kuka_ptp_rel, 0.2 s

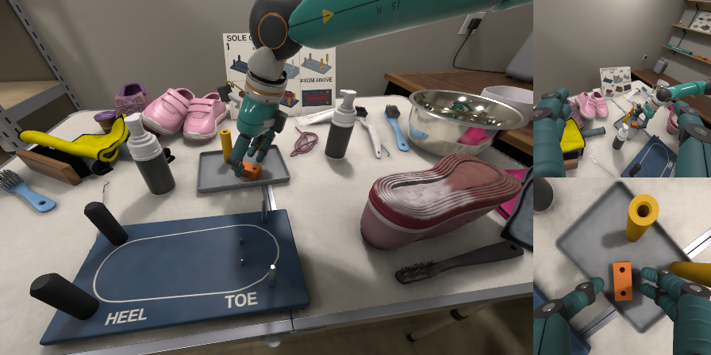R joints 85 34 -80 83 -109 60 -76, 527 -6 40, 15 21 -97, 82 -57 0, 45, tips 0 -31 145, 12 31 146, -12 30 146. L joints 18 49 44 117 -74 75 -106, 443 357 406, 67 -72 -20, -68 -69 24, 126, tips 0 75 145, 12 -74 147, -12 -74 147. Torso joints 445. Base. Head -6 41. Camera 188 -9 293, 75 -8 -66, -10 -99 0

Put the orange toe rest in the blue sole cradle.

R: PTP_REL {A1 -0.69, A2 -0.52, A3 -0.35, A4 -0.93, A5 -0.50, A6 -0.79, A7 -0.32}
R: GRIP(45.4)
